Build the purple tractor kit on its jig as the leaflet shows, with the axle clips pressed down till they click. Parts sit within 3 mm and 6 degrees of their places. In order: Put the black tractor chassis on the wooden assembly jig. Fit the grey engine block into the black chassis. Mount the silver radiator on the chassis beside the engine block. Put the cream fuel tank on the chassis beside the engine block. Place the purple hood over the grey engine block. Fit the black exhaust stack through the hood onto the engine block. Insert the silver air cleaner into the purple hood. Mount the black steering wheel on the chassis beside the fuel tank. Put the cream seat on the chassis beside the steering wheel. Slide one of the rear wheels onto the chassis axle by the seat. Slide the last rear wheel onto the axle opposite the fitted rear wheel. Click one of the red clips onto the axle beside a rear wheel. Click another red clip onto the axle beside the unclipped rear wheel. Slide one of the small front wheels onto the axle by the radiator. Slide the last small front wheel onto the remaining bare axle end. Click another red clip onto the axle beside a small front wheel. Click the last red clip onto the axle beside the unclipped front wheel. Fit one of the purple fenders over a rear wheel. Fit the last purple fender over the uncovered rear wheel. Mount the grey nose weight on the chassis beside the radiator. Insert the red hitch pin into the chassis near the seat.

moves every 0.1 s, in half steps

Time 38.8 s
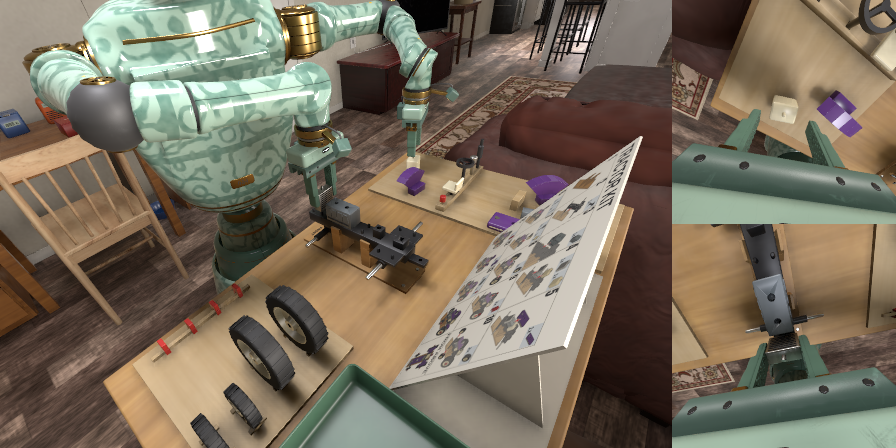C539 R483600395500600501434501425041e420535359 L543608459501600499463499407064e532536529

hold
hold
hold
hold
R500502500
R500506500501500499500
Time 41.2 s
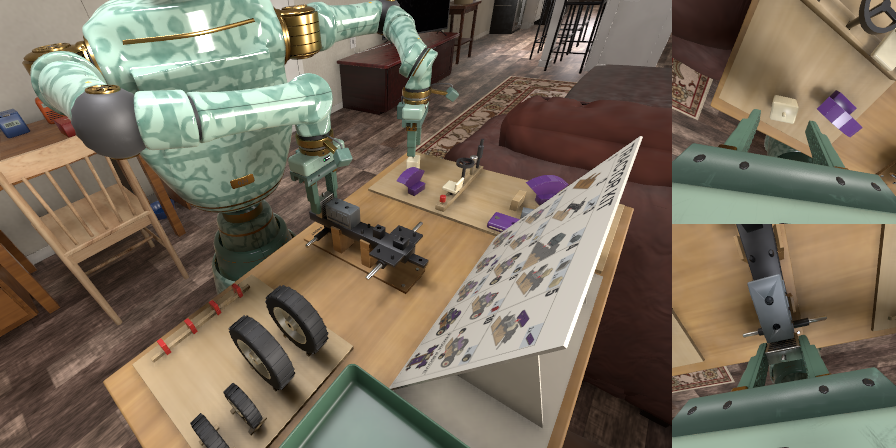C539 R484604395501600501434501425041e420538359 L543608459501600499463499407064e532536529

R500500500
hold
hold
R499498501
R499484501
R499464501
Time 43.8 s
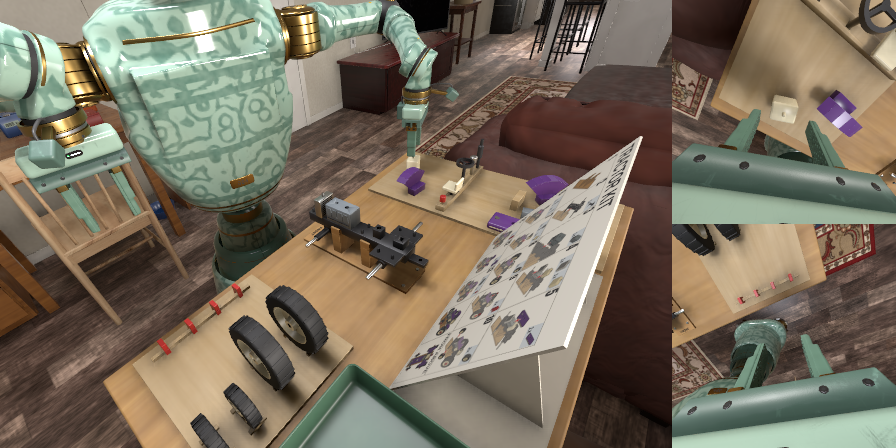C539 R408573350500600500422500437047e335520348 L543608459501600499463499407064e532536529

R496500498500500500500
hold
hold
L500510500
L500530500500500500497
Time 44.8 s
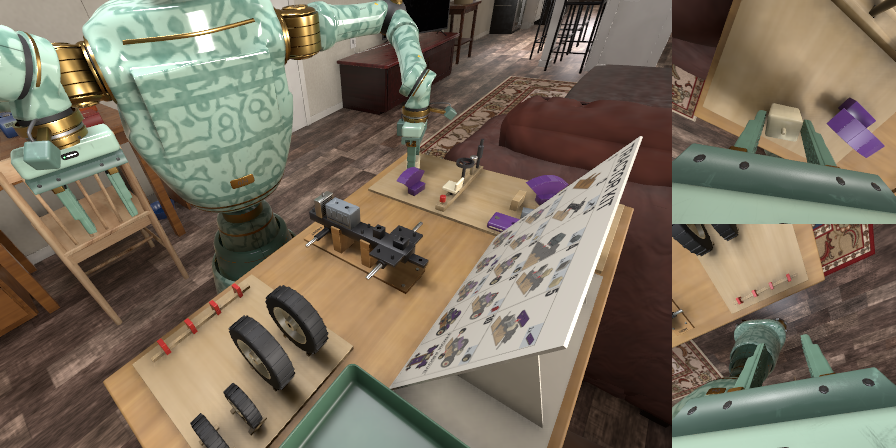C539 R407573350500600500422500437047e334520348 L543620459500600500463500407050e536536525

hold
L499500501
L500500500500500500460
L500500500500500500460
L500498500500500500460
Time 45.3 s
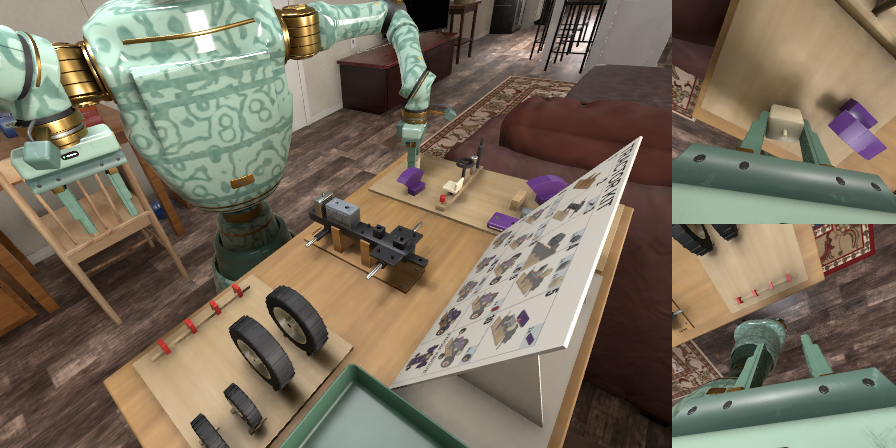C539 R407573350500600500422500437047e334520348 L543620459500600499463500407041e536536525

hold
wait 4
L500474500
L497448494
L488430478500502500500e499502501
L480422458500506500500
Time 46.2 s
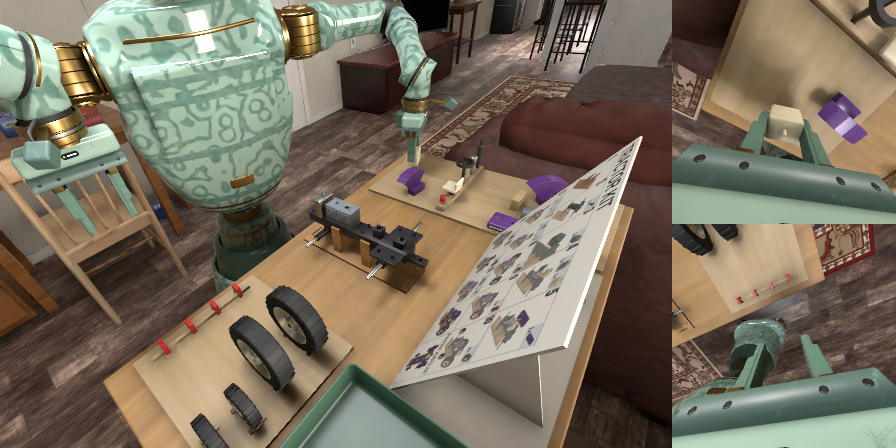C539 R407573350500600500422500437047e334520348 L542611457501600499463499407041e535536527

L468434434501508501500
L459454415501510501500
L457468406500512500500
L455472405499512501500
L454474406499512501500
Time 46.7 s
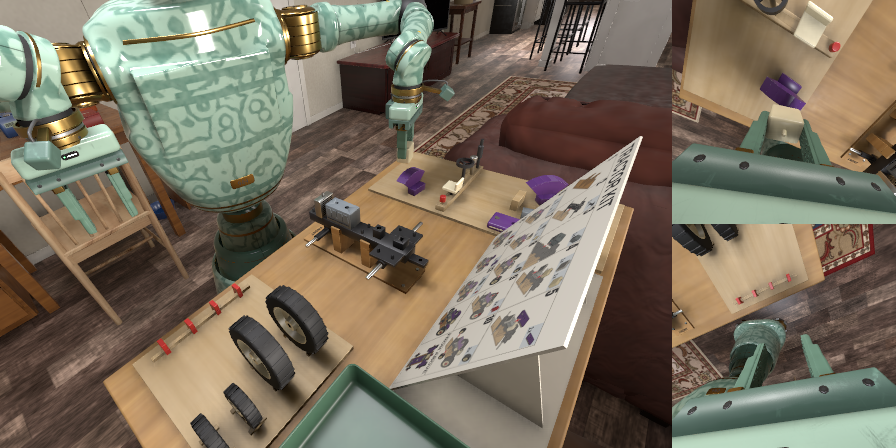C539 R407573350500600500422500437047e334520348 L532598435500600500454500411041e547535505

L455474405499510499500e534482384
L455474405499510499500e524480385
L455474405499512501500e511482383
L454476406499512501500e501482384
L455474405499512499500
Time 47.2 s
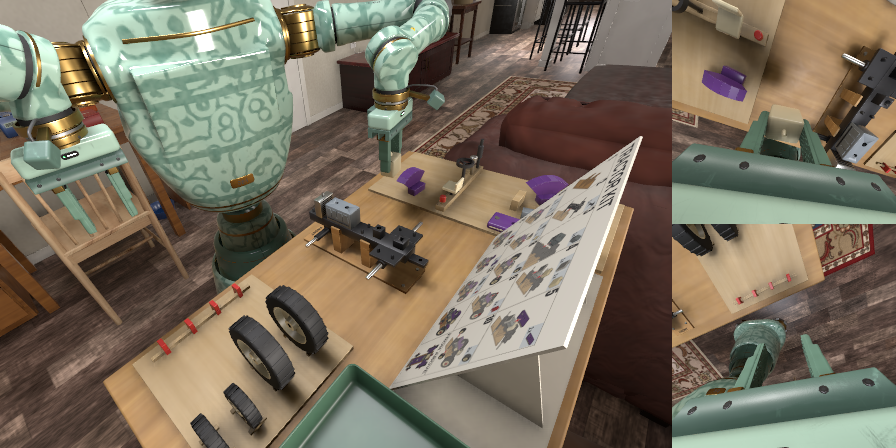C539 R407573350500600500422500437047e334520349 L519591409500600500445500416041e552530473

L455474405499512499500
L455474405499510501500
L455478408499510501500
L458488411497512500500
L466520425497510500500
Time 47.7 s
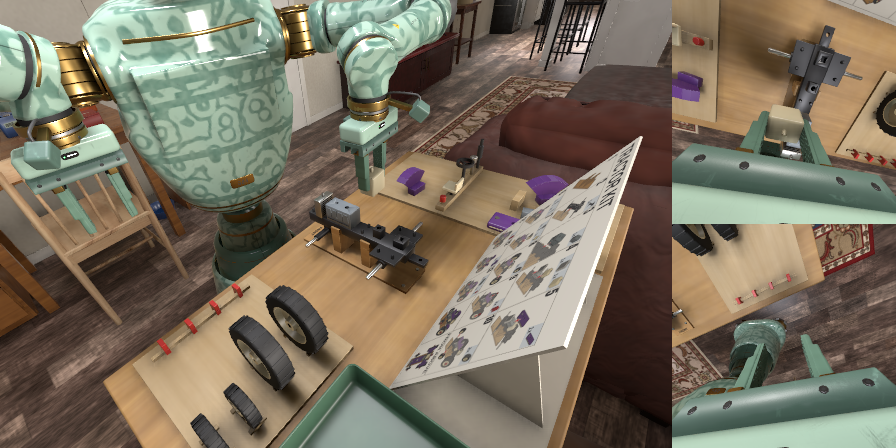C539 R407573350500600500422500437047e334520349 L507586383501600500436500423041e545526444

L475550447499506501500
L487558474
L496550493497502500500
L501528501
hold
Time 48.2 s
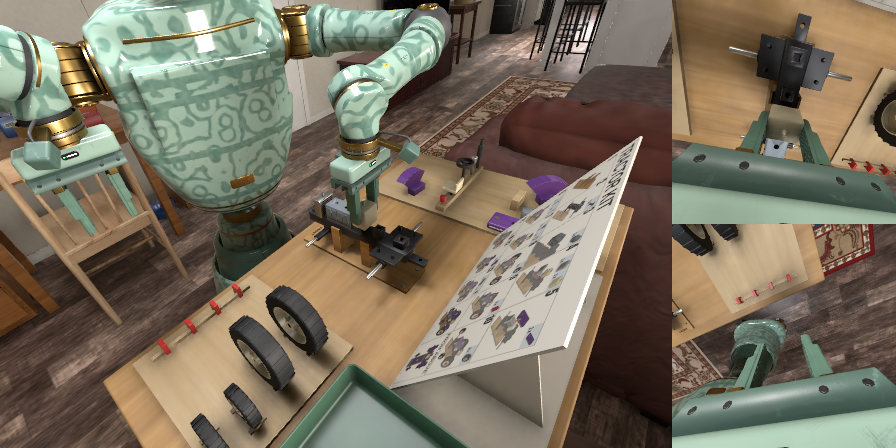C539 R407573350500600500422500437047e334520349 L503598376501600499434500425041e541534437

hold
hold
L501502501
L500506503
L500508503500498500500
L501508501
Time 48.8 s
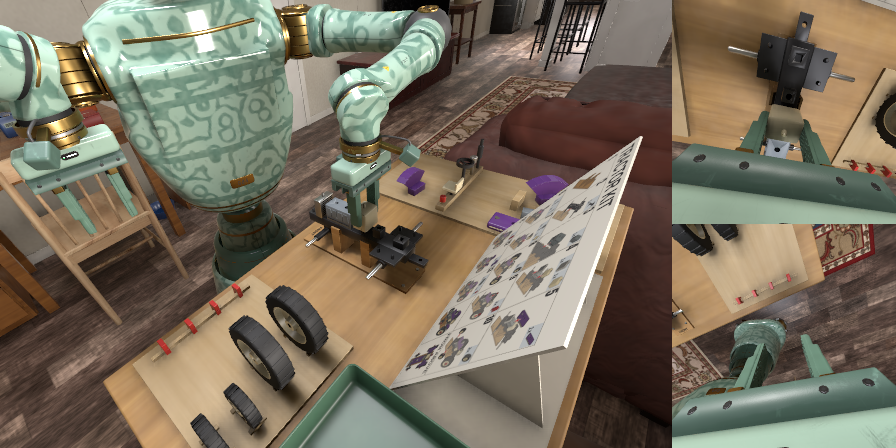C539 R407573350500600500422500437047e334520349 L503599376500600499434500425041e542535437

L500508500
L499508501
L499510501
L501510501
L500506500
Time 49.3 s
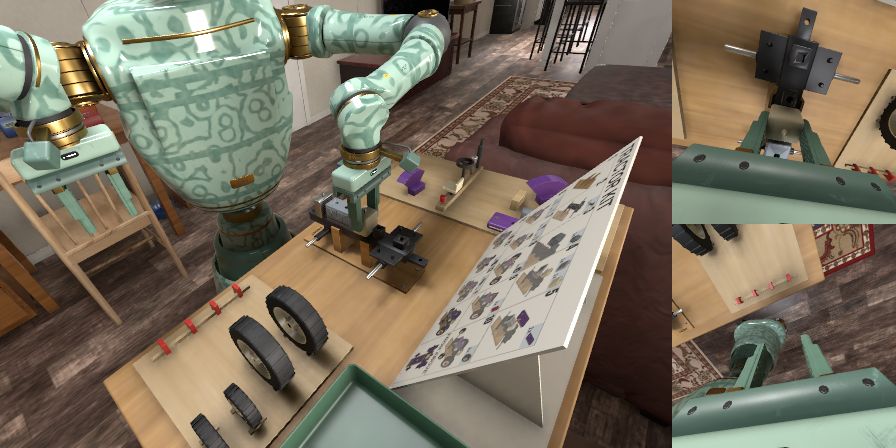C539 R407573350500600500422500437047e334520349 L503602376500600499435500424041e541537437

L500502500
hold
hold
L500498500
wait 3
L500500500500500500512
hold
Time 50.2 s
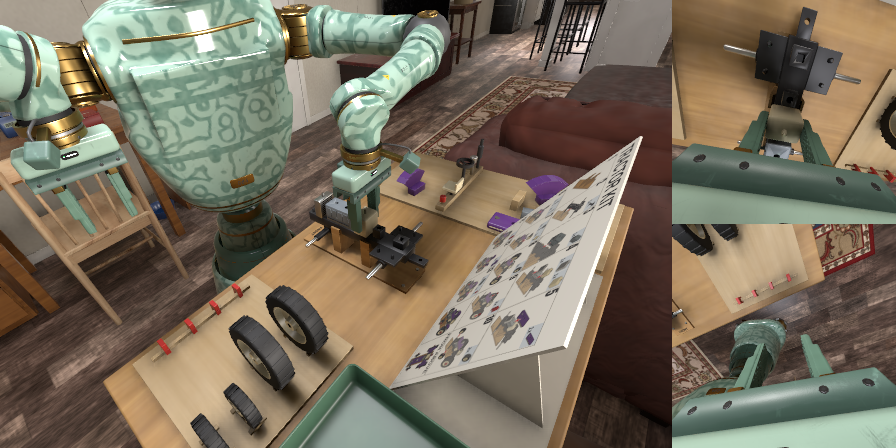C539 R407573350500600500422500437047e334520349 L504603376500600499435500424053e541537437

hold
hold
L499490501
L499470501
L508448503
